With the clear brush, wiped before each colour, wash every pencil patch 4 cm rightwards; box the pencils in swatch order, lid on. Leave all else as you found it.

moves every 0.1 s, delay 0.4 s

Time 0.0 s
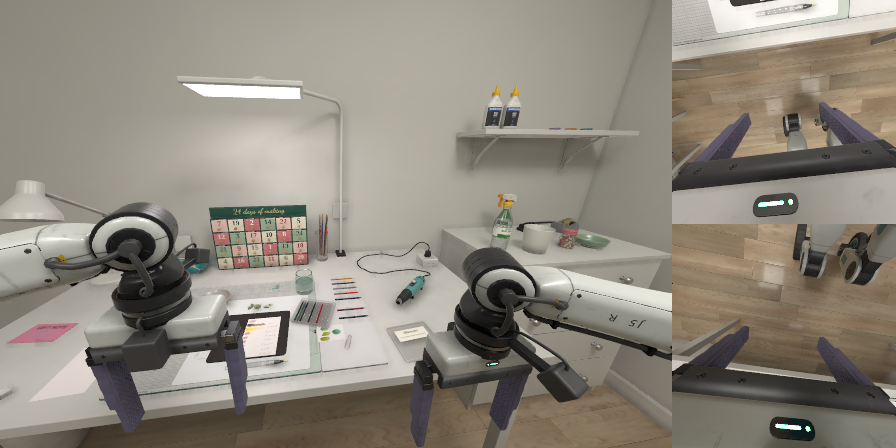C518 R548603310500600500401500485128e617547284 L448588306500600500599500515128e386531265 E491518

hold
B503500502
B511500506
B523500513
B535501519
B545501524
B553501529
B559502533
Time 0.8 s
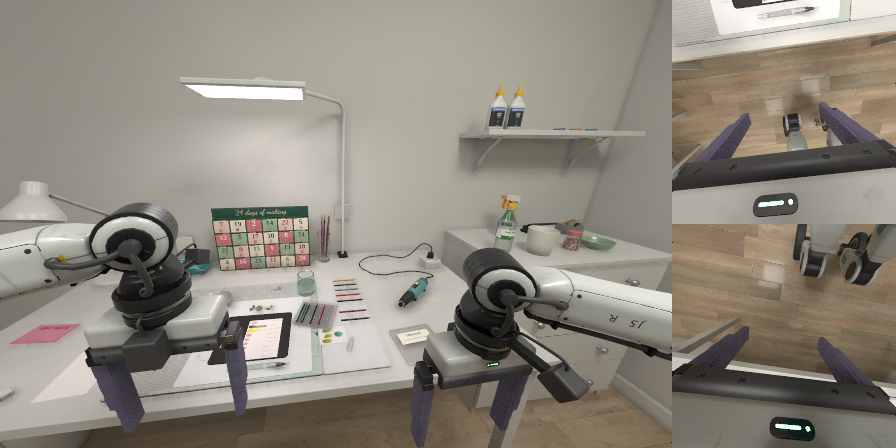C518 R548603310500600500401500485128e618547283 L448588306500600500599500515128e386531265 E491518

R499500501 B563502535
B565502536
L499500500 B565502537
B564502536
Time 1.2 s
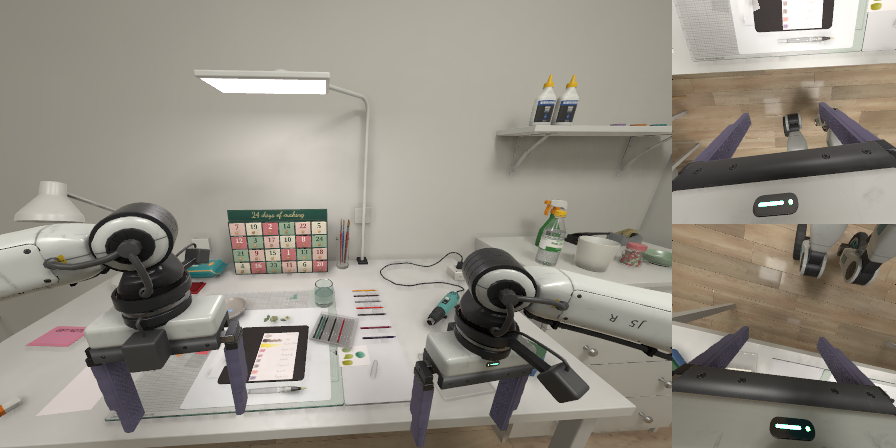C518 R548603310500600500401500485128e619547279 L448588306500600500599500515128e387531264 E491518

B560502533
B554502530
B546502526
B536501521
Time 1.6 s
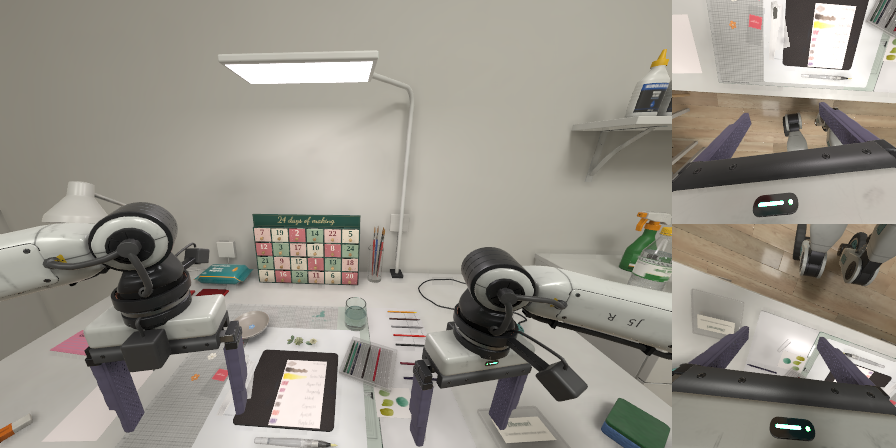C518 R548603310500600500401500485128e619547279 L448588306500600500599500515128e387531263 E491518

L501500499 B526500514
R501500499 B515500508
R501500499
hold
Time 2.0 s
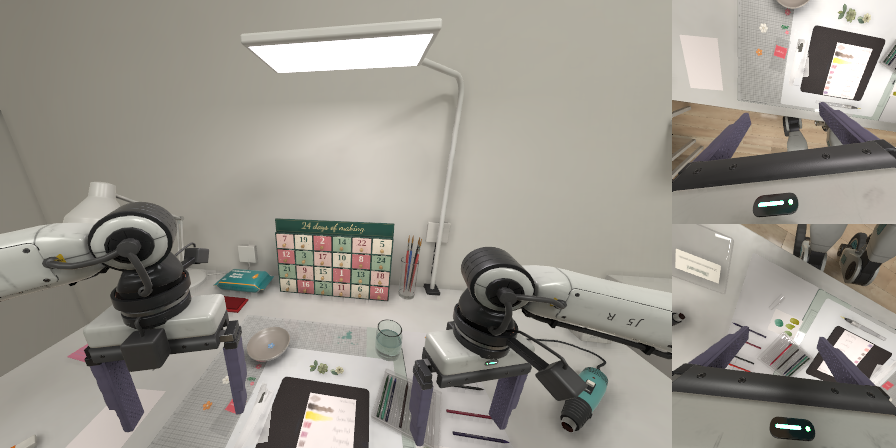C518 R548603310500600500401500485128e618547281 L448588306500600500599500515128e387531264 E491518

hold
hold
L500500501
hold
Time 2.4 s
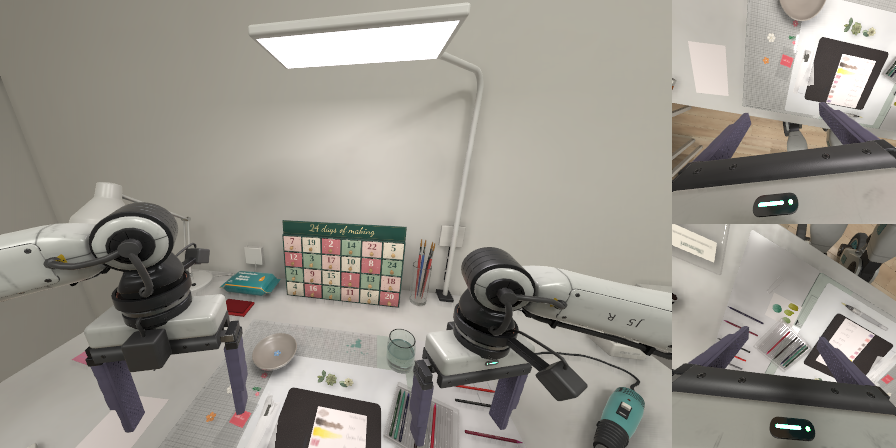C518 R548603310500600500401500485128e617547284 L448588306500600500599500515128e386531265 E491518

hold
hold
E498506
E488527
E474558
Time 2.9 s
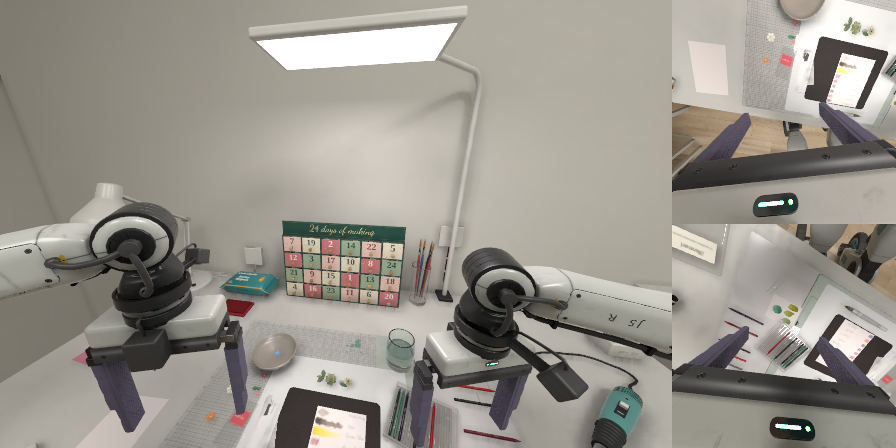C518 R548603310500600500401500485128e617547284 L448588306500600500599500515128e386531265 E491518

E461587
E455601
E459594
E471567
hold
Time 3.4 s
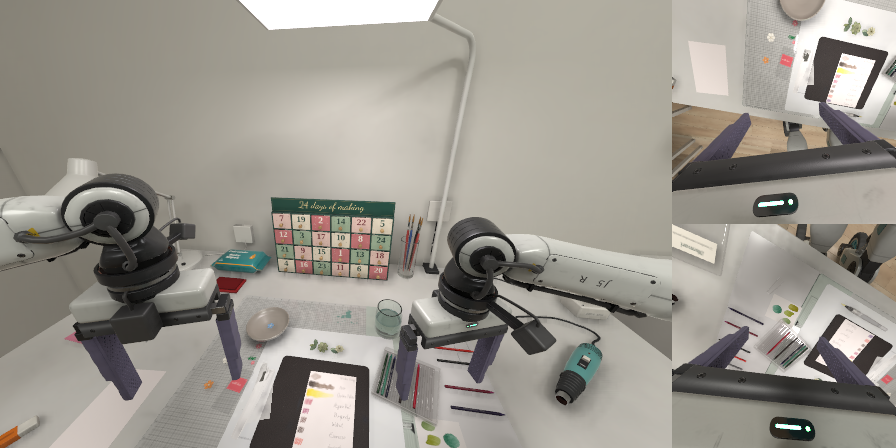C526 R542600313500600500402500479128e614544292 L443585303500600500598500522128e384528258 E488526

hold
hold
hold
hold
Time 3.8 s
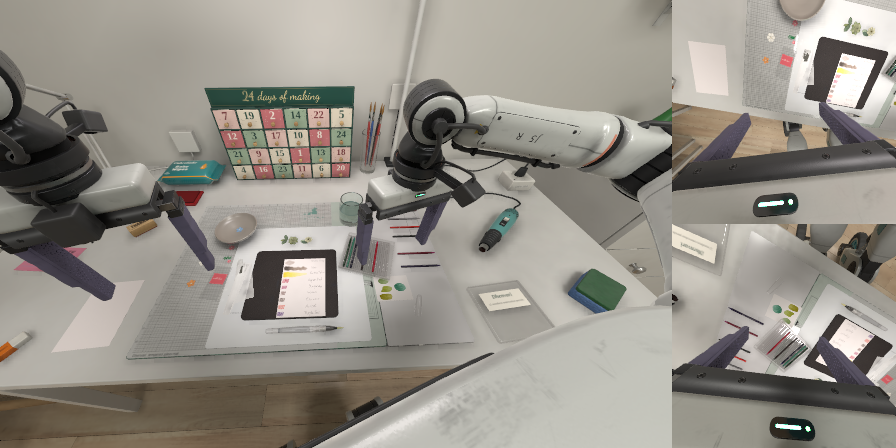C547 R528592322500600500407500463128e602536312 L432577296500600500593500537128e380520242 E478547

hold
R499501500498505499494 L505502499499496500494
R498502500495511498487 L511505499498491499482
R497503499493514498500 L517509498496487498500
R497503499492516498480 L520510498496484497470
R497503499492517499500 L522510498496483497500
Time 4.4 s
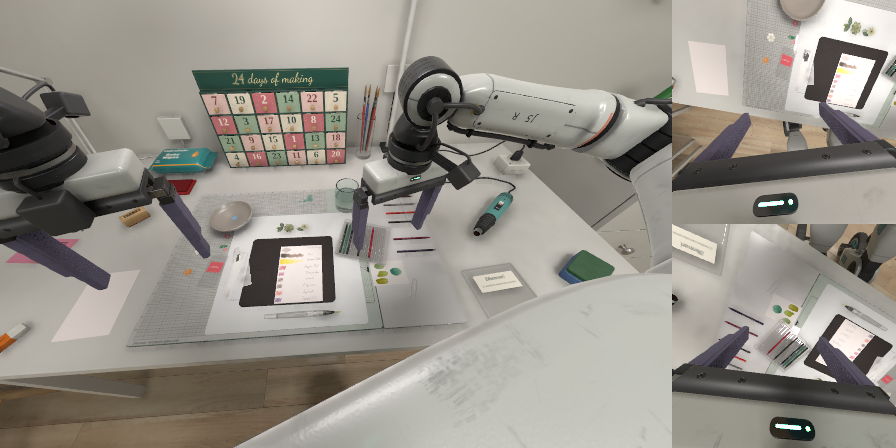C549 R527592323500600500408500462128e600535314 L431576295500600500592500538128e380520241 E478549

R496503500492517499492 L522510497496482497489
R495503500492516500500 L522510497496482497500
R495502499492516500493 L522510498497483496488
R495502500492517501500 L523510499497483496500
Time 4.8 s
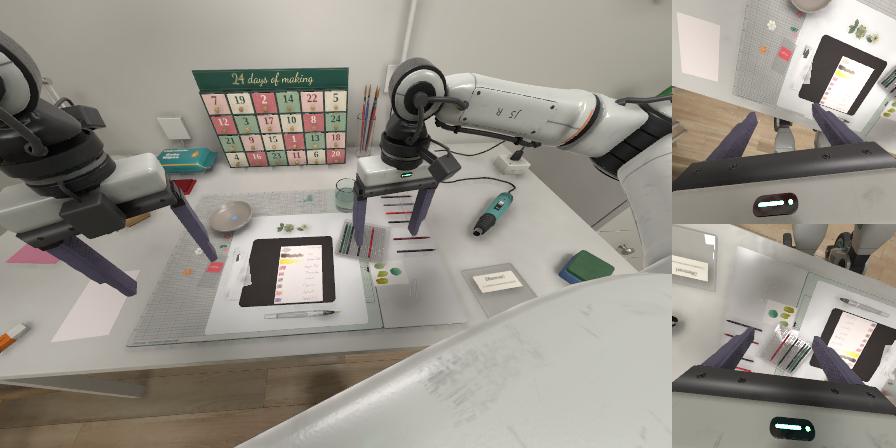C549 R526593323502600490402500481108e597536316 L438580294503600496584500555098e382520245 E478549

R495502500492517501492 L523510499497482495489
R495503500492516502500 L523510499497482495500
R494502500492516502493 L523510498498483495488e502502503
R494502500492517503500 L523511498498483495500
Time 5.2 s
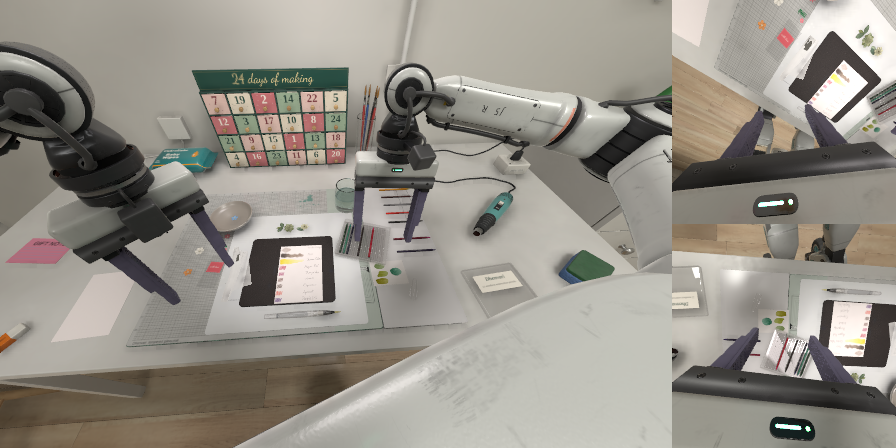C549 R524594323499598480400500503093e596537317 L446583293508599492569501573077e385522249 E478549

R494502500492517503492 L523511499498483495488
R494502501493516504500 L523513500499483495500
R493503501493516504493 L524514500499482495489
R492502501493517505500 L526518499499482495500
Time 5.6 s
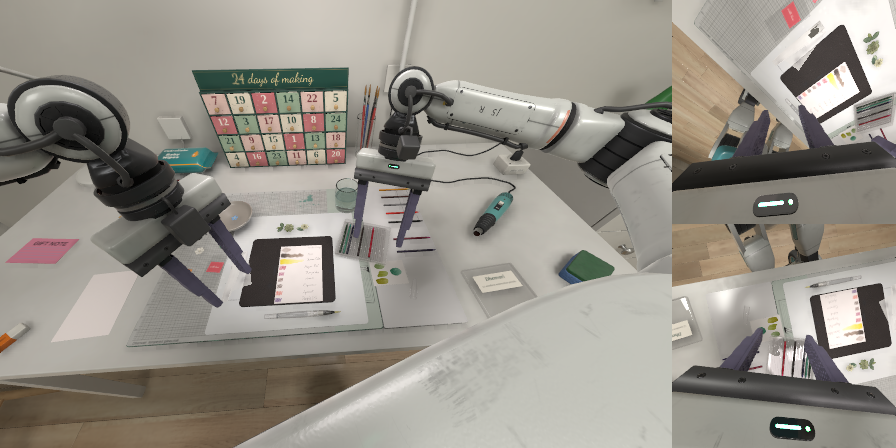C549 R521595323490594467405500531078e597539316 L458588293518598491544500590052e387524252 E478549

R492502502494517505492 L526522500500483495494
R493502503494516505500e514499490 L525526500500486496500
R492503502494516506493 L522527499500490497500
R491503503495517507500 L516523499500494498500
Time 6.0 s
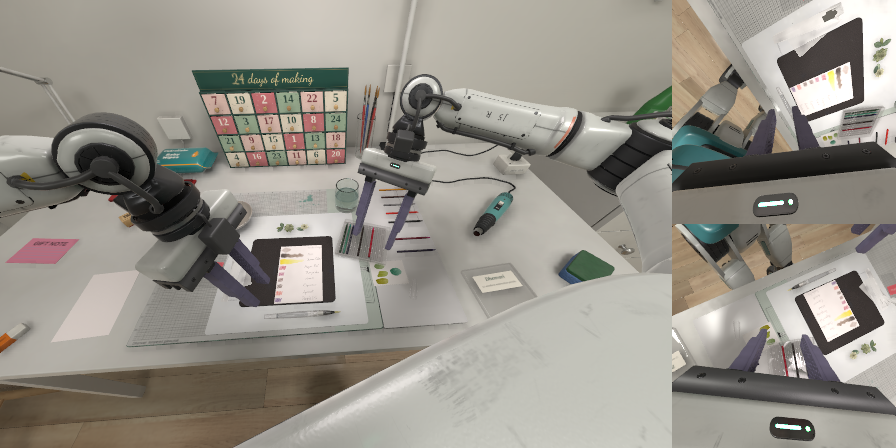C549 R519596323476589461415500553063e601541314 L468594292527596495519500598029e387527253 E478549

R491503503495517507493 L509516500
R491503503495516507500 L504508500
R490504503496516507492
R490504503496517507500
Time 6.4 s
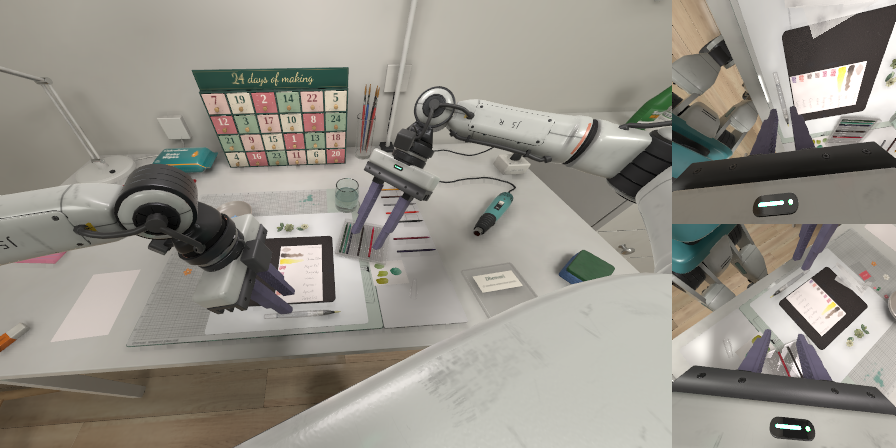C549 R516596324461584461429500571048e606542310 L477603292533595500500500600023e390533257 E478549

R489504504496517507493 L499500500
R488505505497516508500
R487506505498516508493
R486508505499517508500
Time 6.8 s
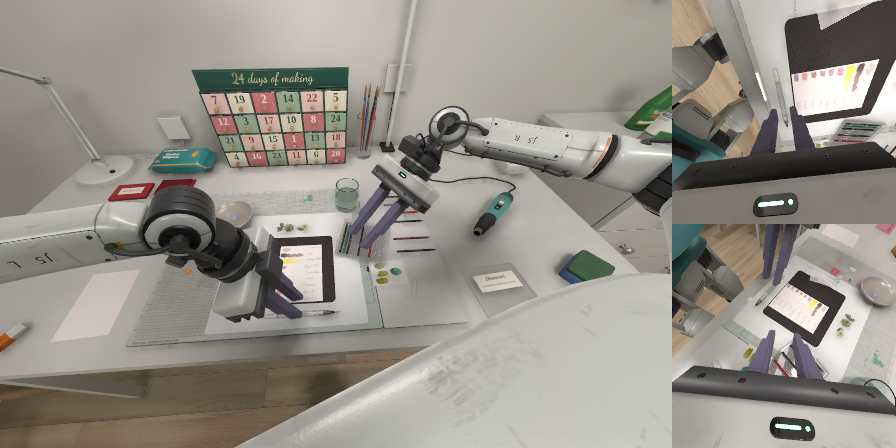C549 R511598325442575468452500587033e612543304 L481609292534594501496500600023e391535258 E478549

R483510504499516508495
R478514504499514507500
R474518503499511506500
R477515502500506503500
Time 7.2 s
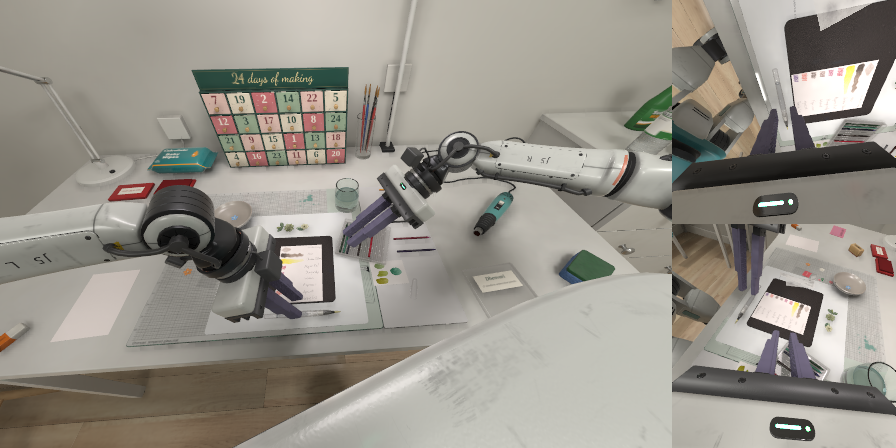C549 R506600327427566481475500597019e617544299 L481609292534594501496500600023e391535258 E478549

R485511500
R493505500
R498502500
hold
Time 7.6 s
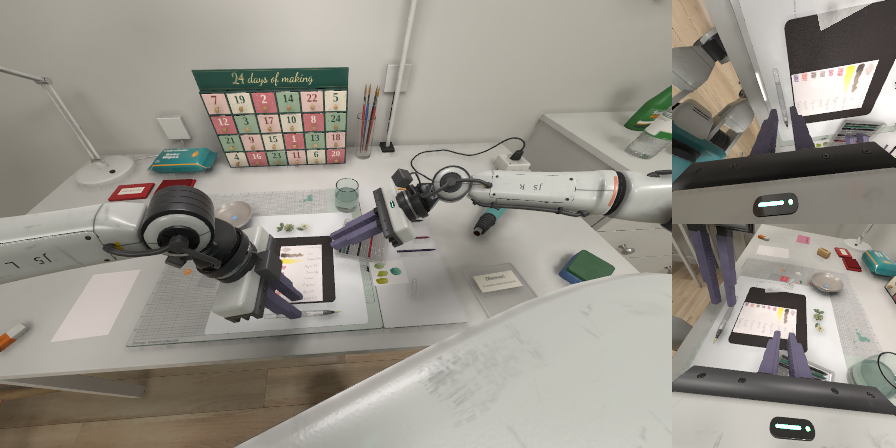C549 R496606329419558496496500600014e616547299 L481609292534594501496500600023e391535258 E478549

hold
hold
hold
hold
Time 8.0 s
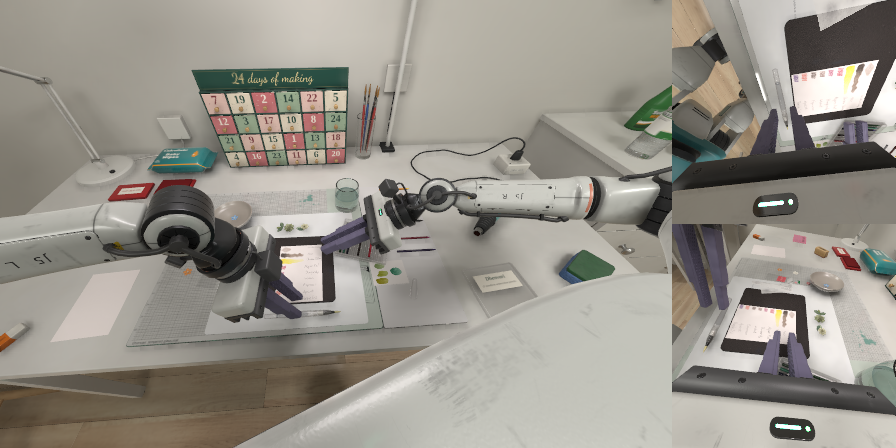C549 R492609329418558498497500600014e614549301 L481609292534594501496500600023e391535258 E478549

R496504500 L501505500500499499500
R492509499 L502511499500498499500
R489513499500500501500 L502516498500498500500
R489514499 L502517498e502505502
R493511499 L501514499500499500500
R497507500 L500511500
L500506500
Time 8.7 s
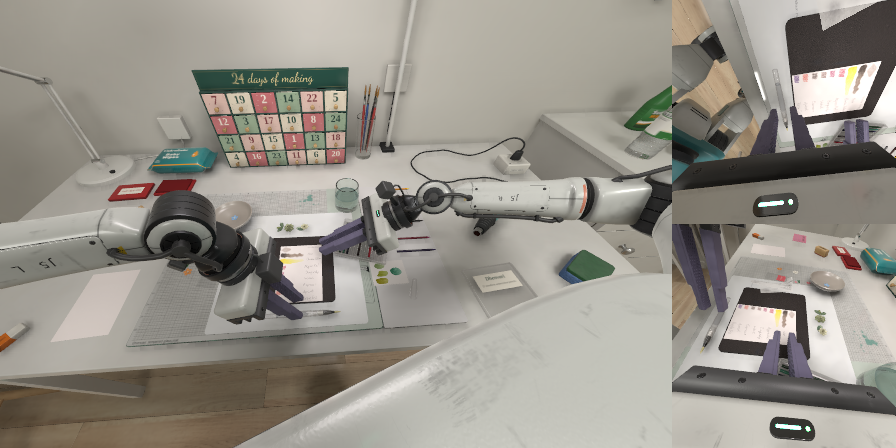C549 R491611329418558498497500600014e612550303 L481611292535594502495500600023e391537258 E478549

hold
hold
L500500500500500500486
hold
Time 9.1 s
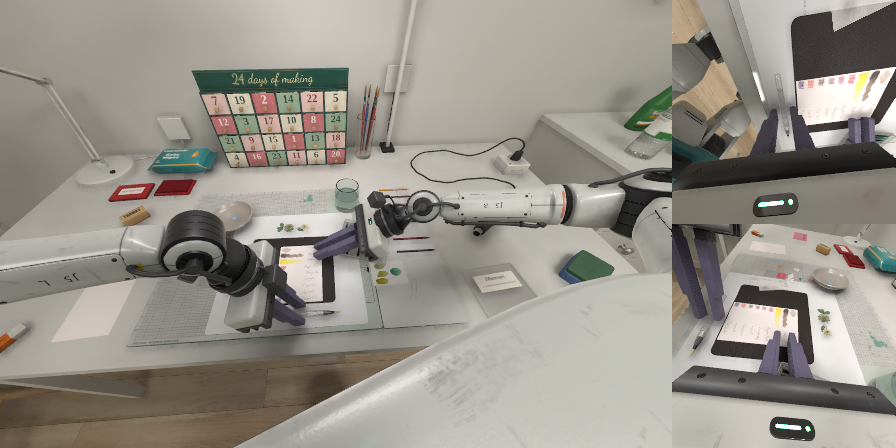C549 R487616329418557498497500600014e609553304 L482617291534594502493500600023e392539259 E478549

hold
hold
hold
hold
L500496501
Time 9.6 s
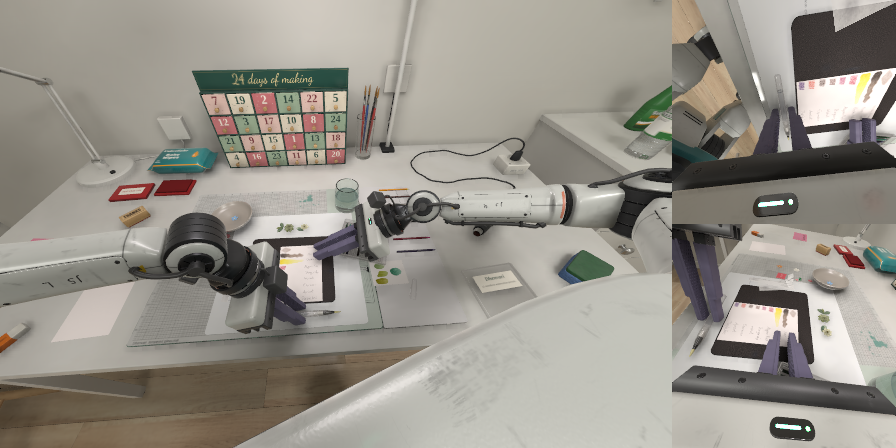C549 R487616329418557498497500600014e609553304 L482618292534594502493500600012e392540259 E478549

L499488501500501500500
L495483504500505502500
L489481508500511505500
L485484511500515507500
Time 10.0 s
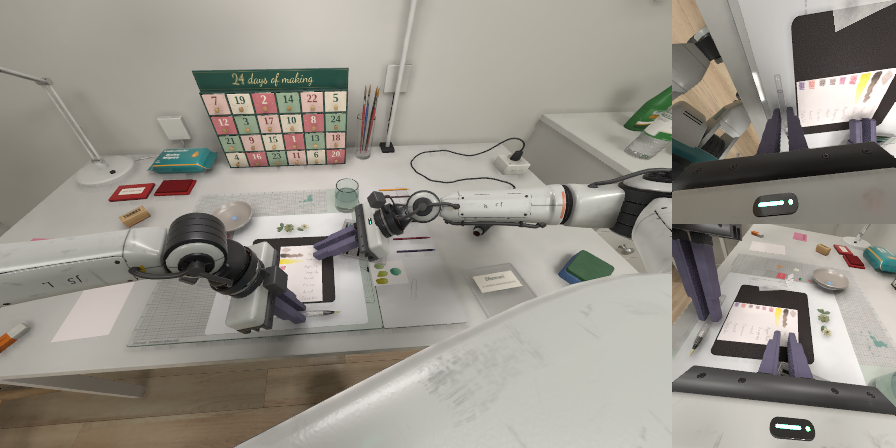C549 R487616329418557498497500600014e609553304 L482618291534594502493500600012e392540259 E478549

L483490513501517508500
L482495514501518508500
L483497514501518508500
L482497515502518508500
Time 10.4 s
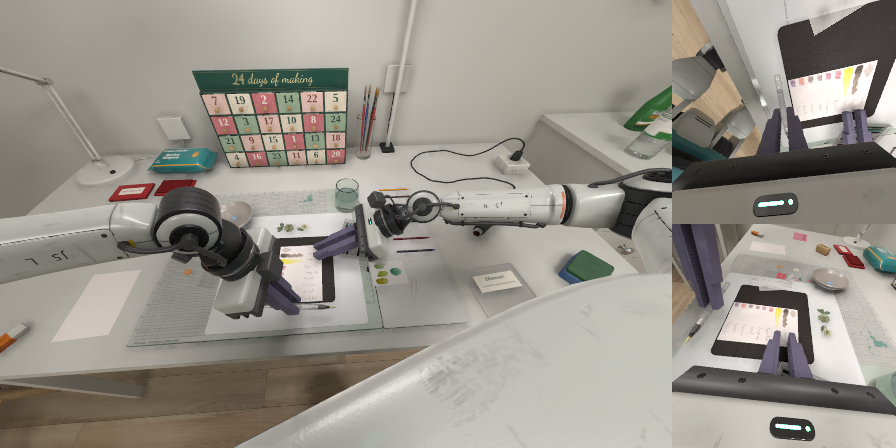C549 R487616329418557498497500600014e609553304 L479611294530595499504500600012e392536259 E478549

L482497515503518507500
L482496515504518507500
L482496515504518507500
L482496516505517507500
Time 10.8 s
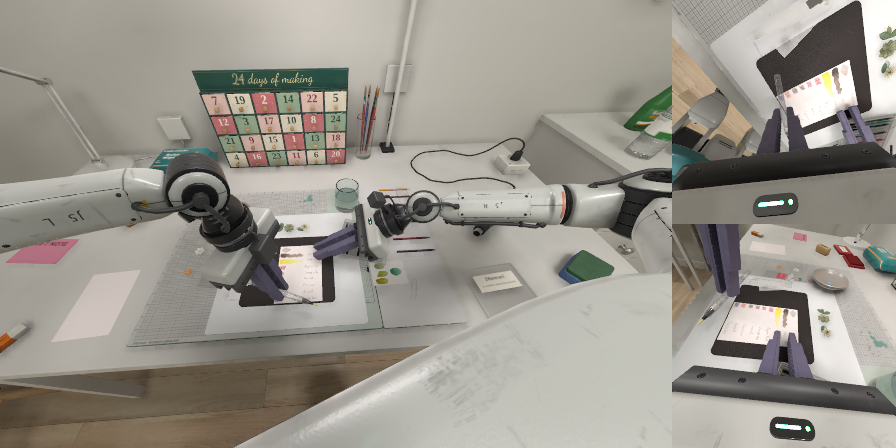C549 R487616329418557498497500600014e609553304 L471608300517598494531500595012e396532263 E478549

L482497516505517507500
L483496516505518507500
L483496517506518506500e500492499
L484496517506518505500e498491497
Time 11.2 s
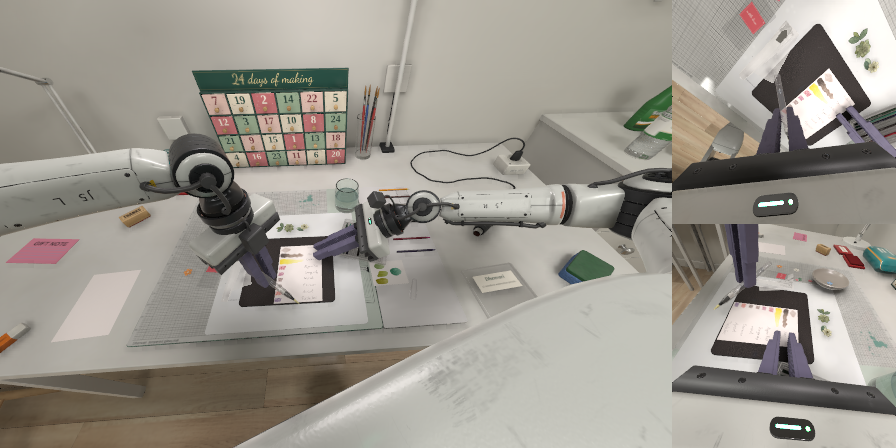C549 R487616329418557498497500600014e609553304 L463607306506600496555500583012e399529265 E478549

L484496516506518505500
L484495517507517505500
L484495517507517504500
L484496517507518503500
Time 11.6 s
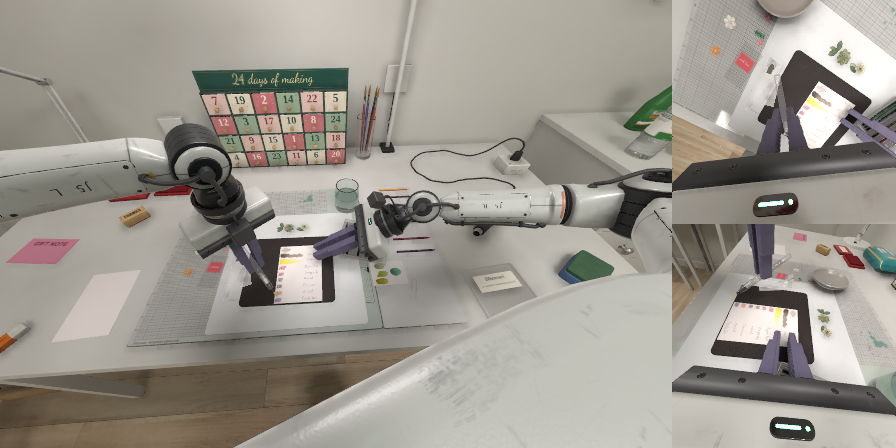C549 R487616329418557498497500600014e609553304 L456605314497600505576499565012e399527265 E478549

L485496517507518503500
L485496517508518503500
L485495517508518502500
L487496515507516501500
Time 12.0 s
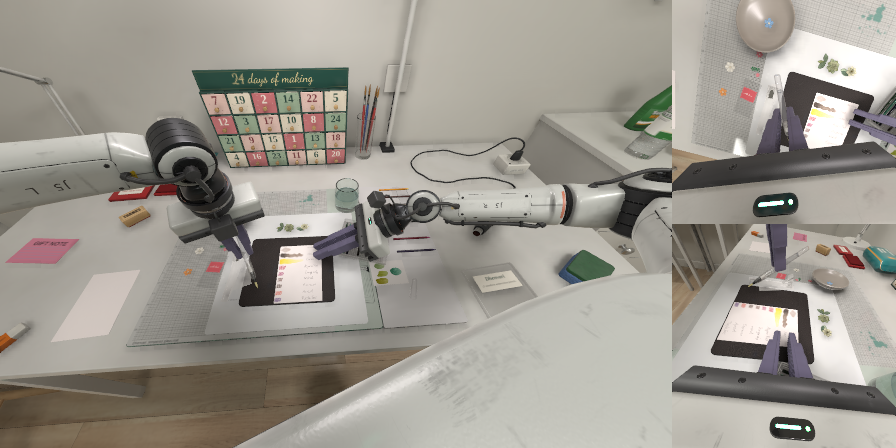C549 R487615329418556498497500600014e609553304 L449603321493598516590500543012e397524263 E478549

L489497513506513501500
L493498509504509501500
L497499504
L499500501501500500500
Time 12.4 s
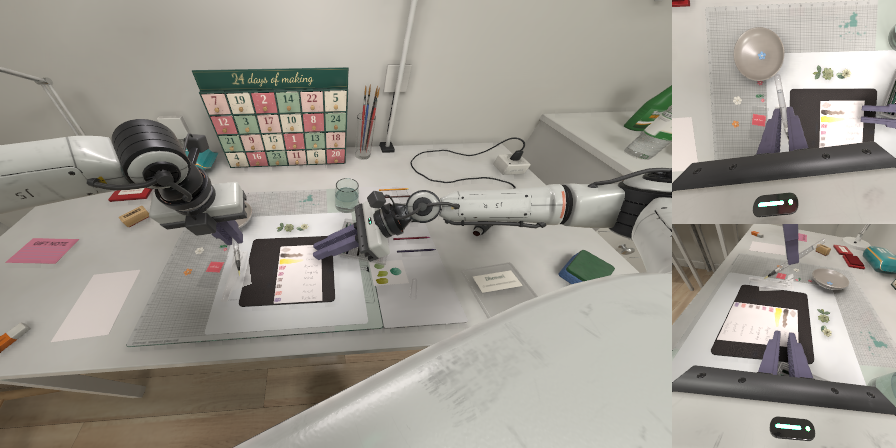C549 R487615329418556498497500600014e609553305 L442601328496596529599500517012e392524258 E478549

L500500500
L500500500500500500500
hold
hold
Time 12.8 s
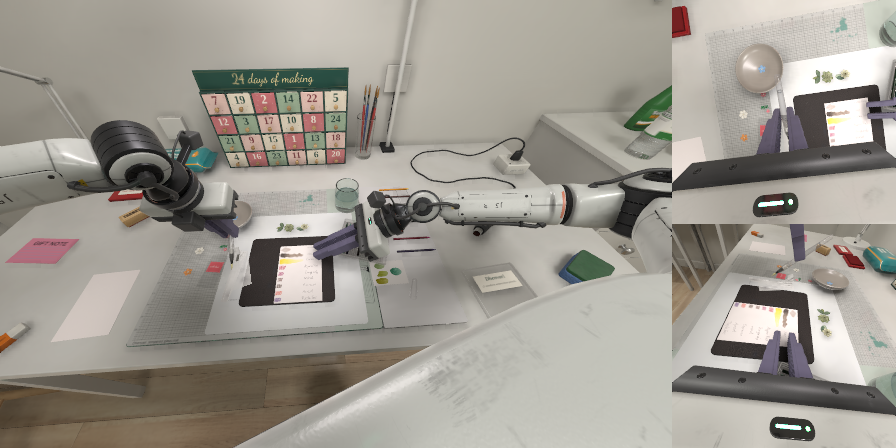C549 R487615329418556498497500600014e609553304 L440600331498594534600500506012e389525255 E478549

hold
L496512501
L494523502
L501518501
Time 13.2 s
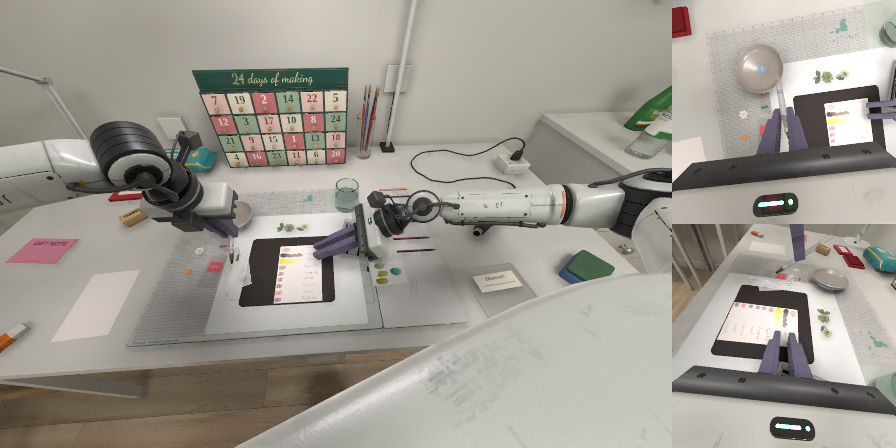C549 R487615329417556498497500600014e609553305 L440600331498594534600500506012e389525255 E478549

L511505501
L518500500
L517500500
L503500500
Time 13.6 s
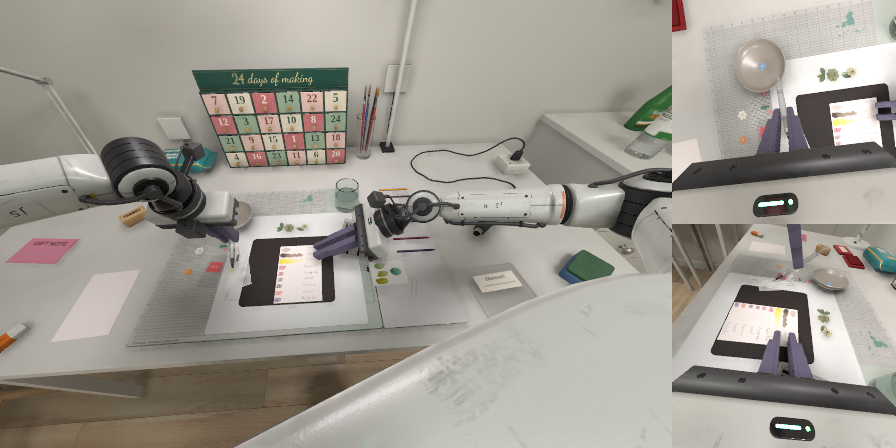C549 R487615329418556498497500600014e609553304 L438606331498594534600500506012e389528255 E478549

L487500501
L479500500
L482500500
L497500500
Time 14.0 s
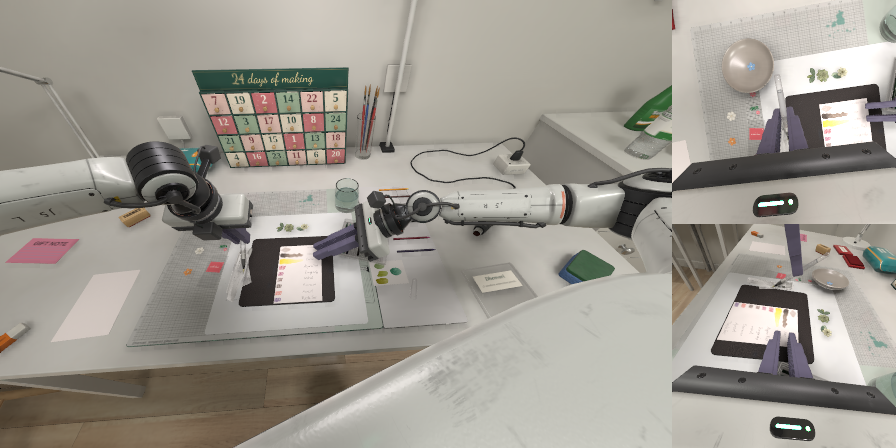C549 R487615329417556498497500600014e609553304 L445606331498594534600500506012e392528258 E478549

L512500500
L520500500
L518500500
L504500500
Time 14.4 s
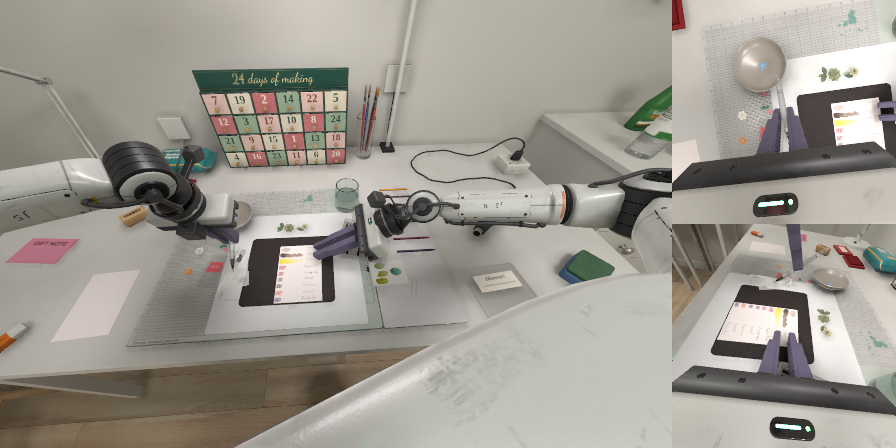C549 R487615329418556498497500600014e609553305 L438606331498594534600500506012e388528255 E478549

L488500501e494498494
L479501501e491496490
L481500501e492498491
L497500500
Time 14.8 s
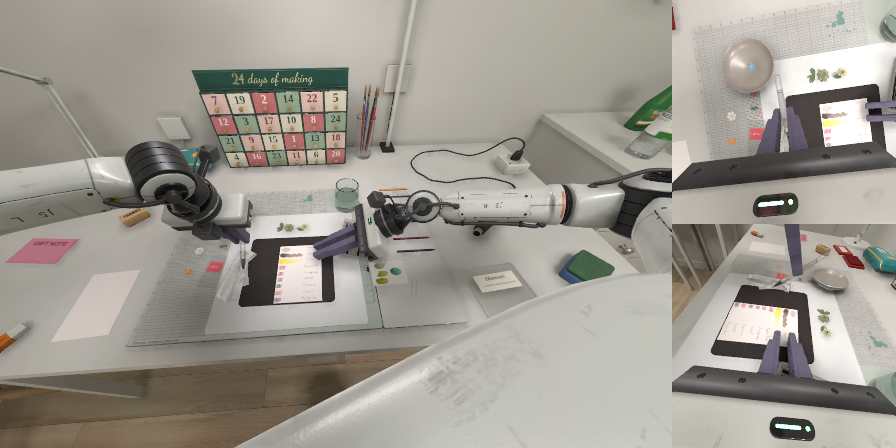C549 R487615329417556498497500600014e609553304 L445606331498594534600500506012e391528258 E478549

L513500500
L521501499
L519499499
L511489500
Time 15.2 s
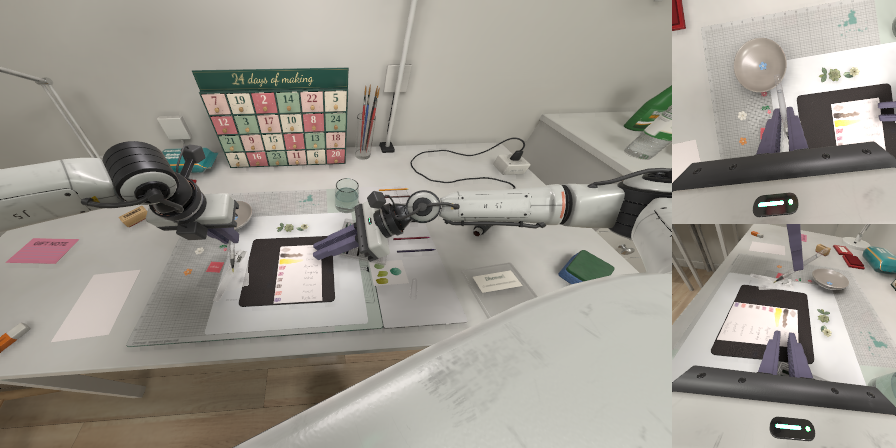C549 R487616329417556498497500600014e609553305 L438606332498594534600500506012e389528255 E478549

L506479501
L518483504
L535495507
L544508508
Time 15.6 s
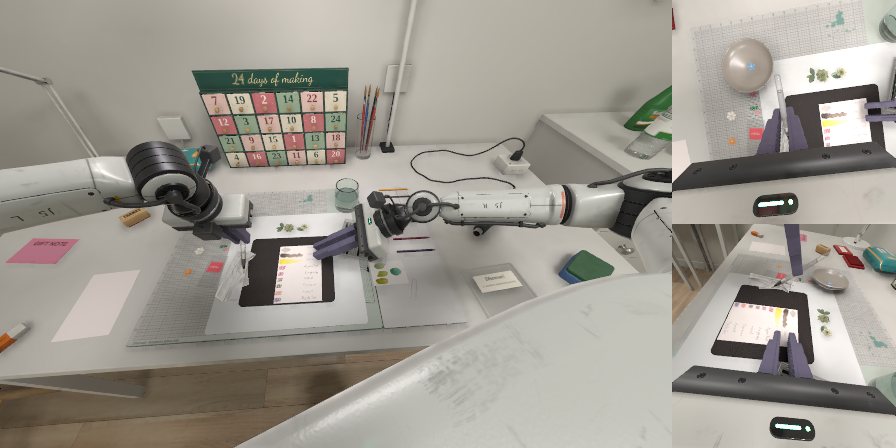C549 R487616329417556498497500600014e609553305 L445606331498594534600500506012e392527258 E478549

L542514508
L526510505
L509503502
hold
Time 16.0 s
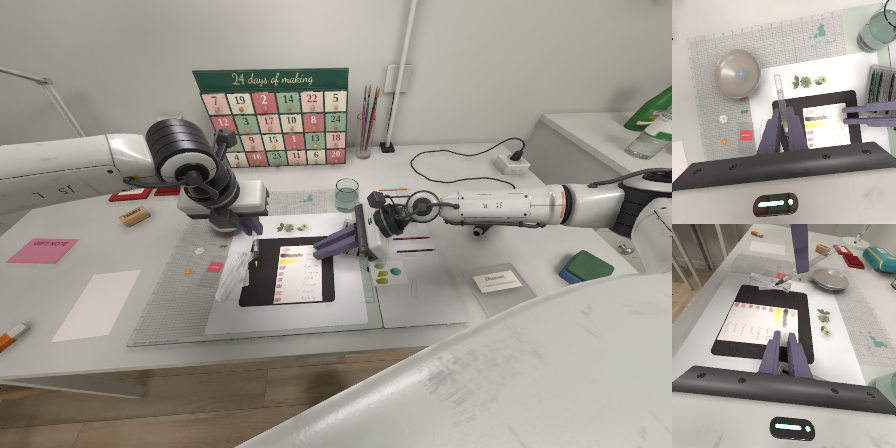C549 R487616329417556498497500600014e609553305 L456601333498594534600500506012e397525263 E478549

hold
L500504500
L501507501
L508506502
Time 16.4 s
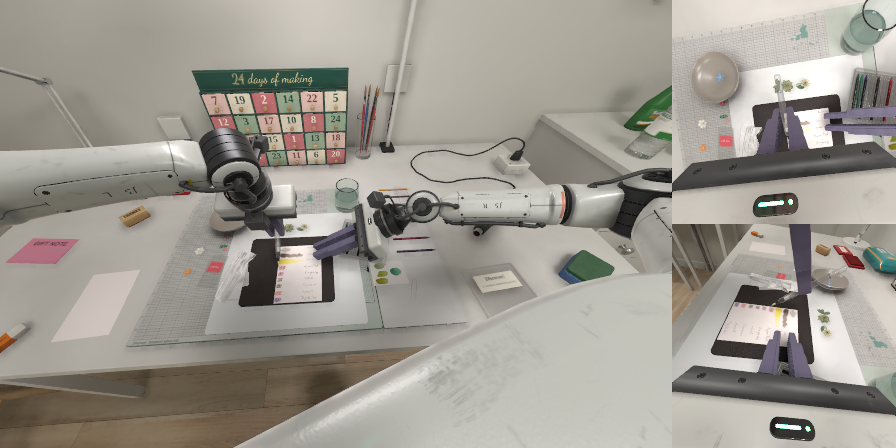C549 R487616329417556498497500600014e609553305 L465604335498594534600500507012e406527269 E478549

L513502503
L501500503
L487500503
L495500502
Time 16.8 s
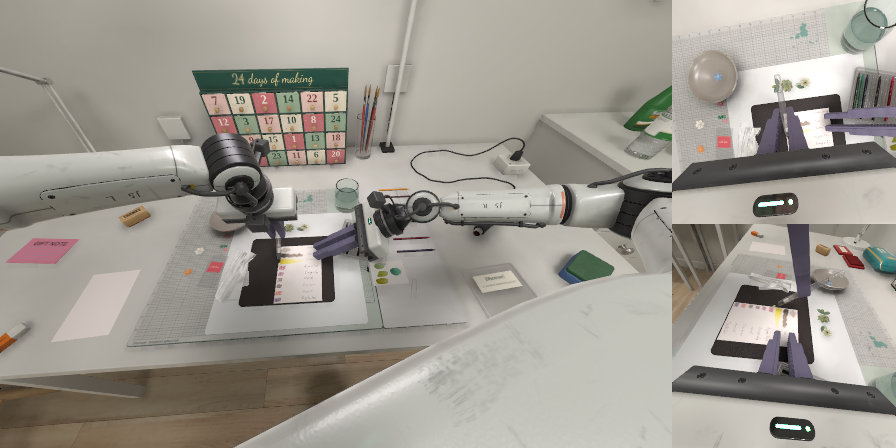C549 R487616329417556498497500600014e609553305 L465606335498594534600500506012e406528270 E478549

L515500501
L525500501
L526500501
L525500501
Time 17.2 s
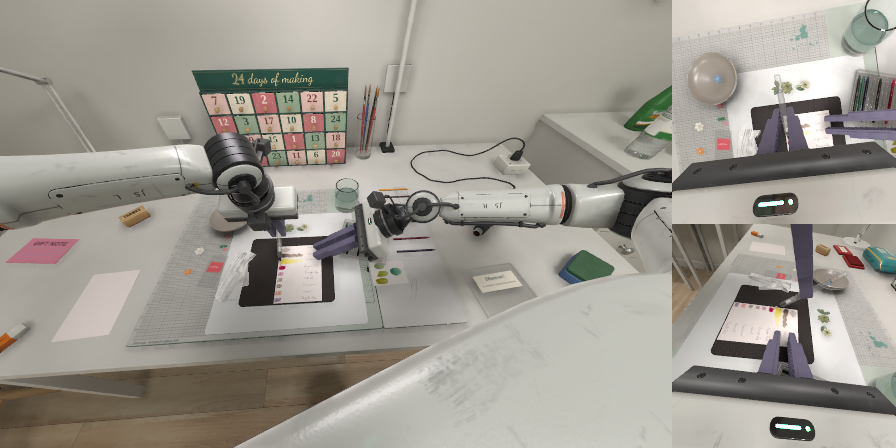C549 R487616329417556498497500600014e609553305 L465606336498594534600500506012e407528270 E478549

L523499501
L513496500
L500493499
L480494497
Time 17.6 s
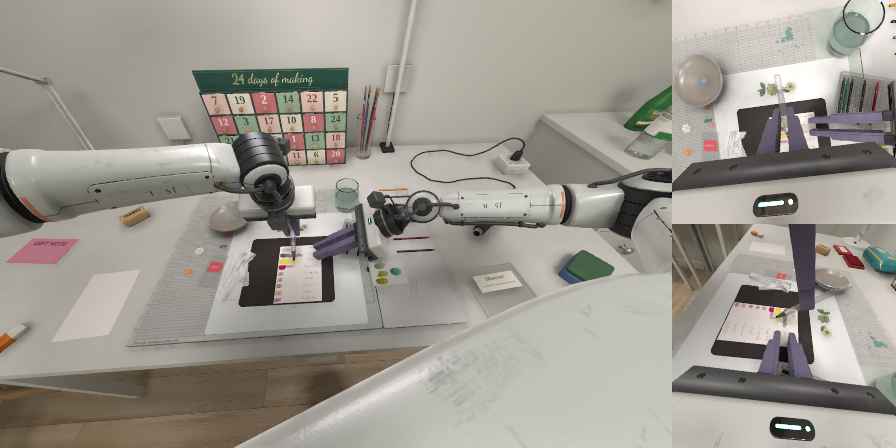C549 R487616329417556498497500600014e609553305 L475606337498594534600500506012e413528273 E478549

L466497496
L464501496
L471504497
L485506499
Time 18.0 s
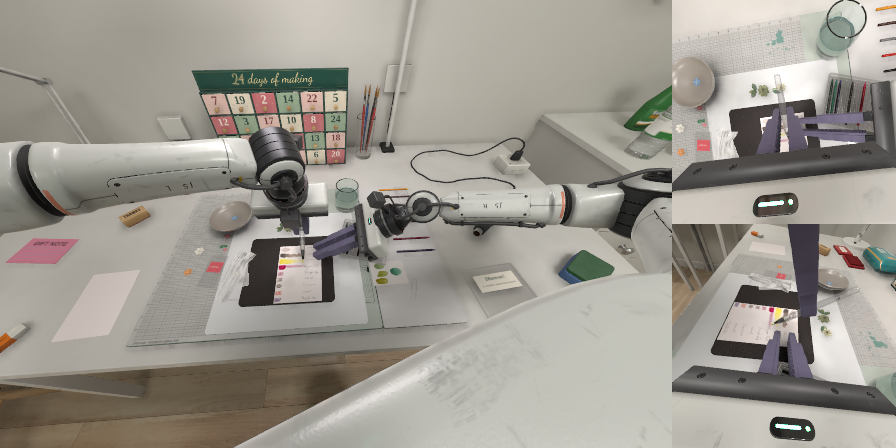C549 R487616329417556498497500600014e609553305 L478604336498594534600500506012e417528275 E478549

L499506500
L511504501
L517502501
L522500502
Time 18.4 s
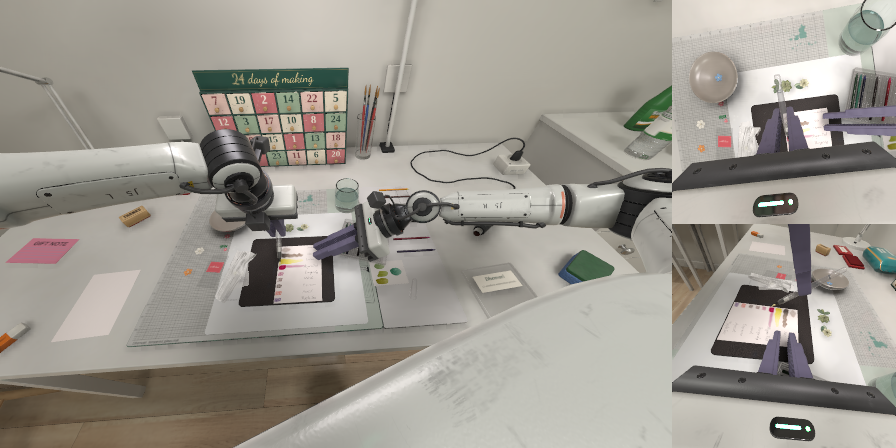C549 R487616329417556498497500600014e609553305 L465604335498594534600500506012e406527269 E478549

L525500503
L525500502
L522499501
L512495501
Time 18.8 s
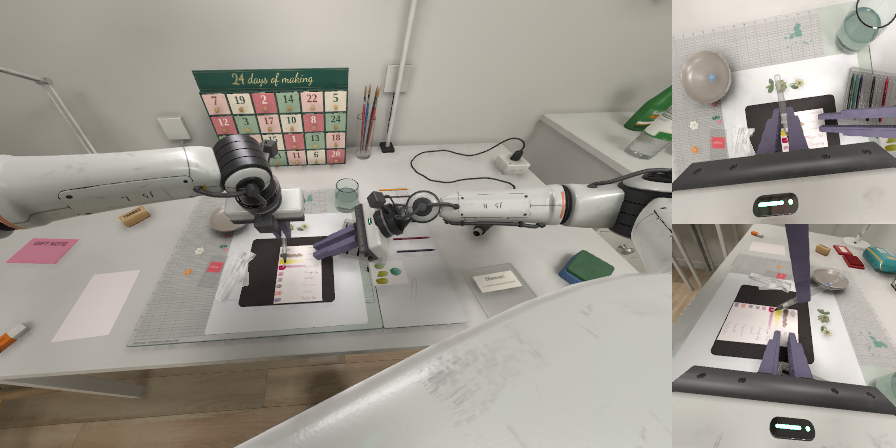C549 R487616329417556498497500600014e609553305 L468606335498594534600500506012e408528271 E478549

L499491500
L481488499
L467487497
L456488495
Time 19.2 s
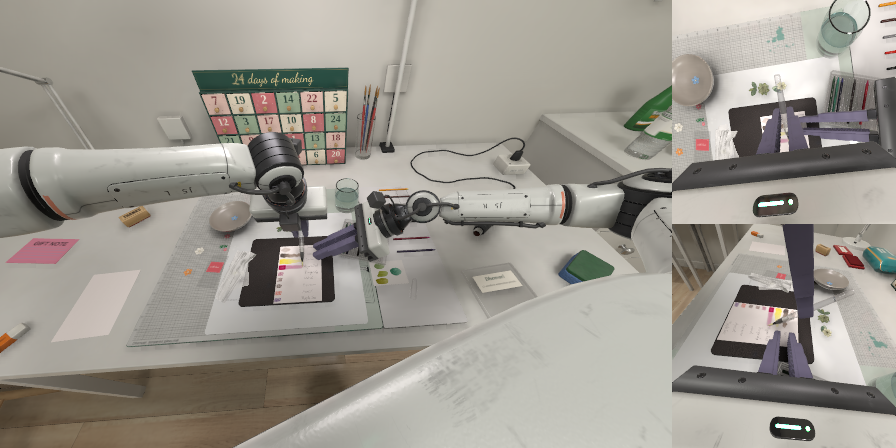C549 R487616329417556498497500600014e609553305 L480605336498594534600500506012e417528275 E478549

L449491494e461492475
L446495494
L447500494
L453505495
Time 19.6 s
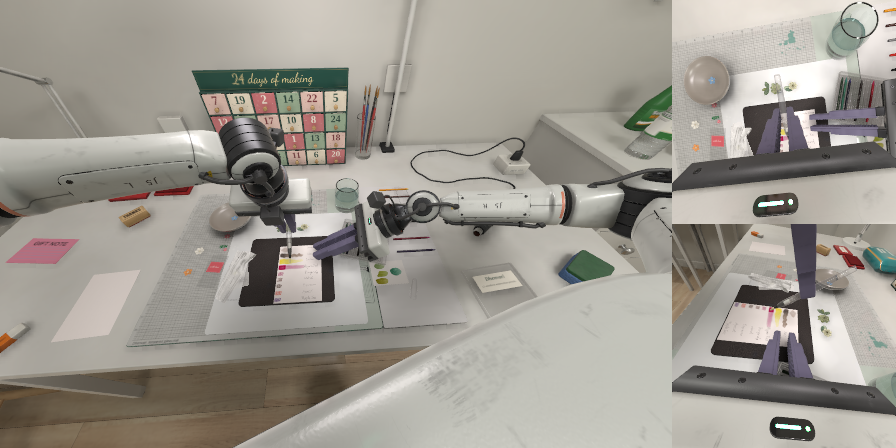C549 R487616329417556498497500600014e609553305 L470600335498594534600500506012e411526272 E478549

L461507496
L478505497
L493501499
hold
